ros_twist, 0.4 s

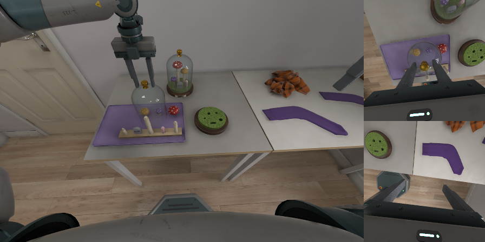R 401 -526 319, 0 0 -100, 0 -100 0, 128. L 584 128 212, -1 0 -100, 1 -100 0, 54. Base. Head -3 52. Camera 129 -5 536, 61 -3 -79, -5 -100 0

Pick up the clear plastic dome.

right_twist: {linear: {x: 0.000, y: 0.000, z: 0.000}, angular: {x: 0.00, y: 0.00, z: 0.00}}
right_gripper: {position: 0.128}
left_twist: {linear: {x: 0.000, y: 0.000, z: 0.000}, angular: {x: 0.00, y: 0.00, z: 0.00}}
left_gripper: {position: 0.000}
cmd_vel: {linear: {x: 0.000, y: 0.000}, angular: {z: 0.000}}
head: {pan: 0.00, tilt: 0.00}
